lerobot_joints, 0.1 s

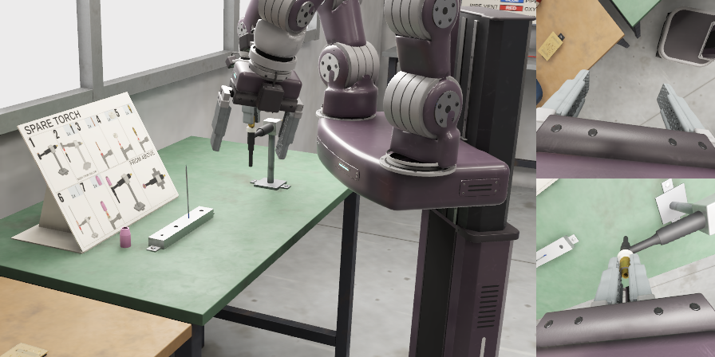R joints 66 19 19 112 0 31 166, 199 -505 998, 0 0 -100, -80 -60 0, 15. L joints 22 8 -7 128 22 48 54, 370 248 1137, 17 -23 -96, -98 -3 -17, 94. Torso joints 759. Base. Camera 617 1361 1445, -23 -92 -30, -97 23 3
{"right_j1.pos": 66.3, "right_j2.pos": 19.1, "right_j3.pos": 18.5, "right_j4.pos": 111.6, "right_j5.pos": 0.3, "right_j6.pos": 30.8, "right_j7.pos": 166.5, "right_grip.pos": 16, "left_j1.pos": 22.3, "left_j2.pos": 8.3, "left_j3.pos": -6.7, "left_j4.pos": 128.0, "left_j5.pos": 22.0, "left_j6.pos": 48.1, "left_j7.pos": 53.7, "left_grip.pos": 100, "t1.pos": 758.7, "forward.pos": 0.0, "left.pos": 0.0, "turn_left.pos": 0.0}

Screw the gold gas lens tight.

{"right_j1.pos": 66.3, "right_j2.pos": 19.2, "right_j3.pos": 18.7, "right_j4.pos": 111.5, "right_j5.pos": 0.2, "right_j6.pos": 30.7, "right_j7.pos": 159.3, "right_grip.pos": 27, "left_j1.pos": 22.3, "left_j2.pos": 8.3, "left_j3.pos": -6.7, "left_j4.pos": 128.0, "left_j5.pos": 21.9, "left_j6.pos": 48.2, "left_j7.pos": 53.7, "left_grip.pos": 100, "t1.pos": 758.6, "forward.pos": 0.1, "left.pos": 0.0, "turn_left.pos": 0.0}
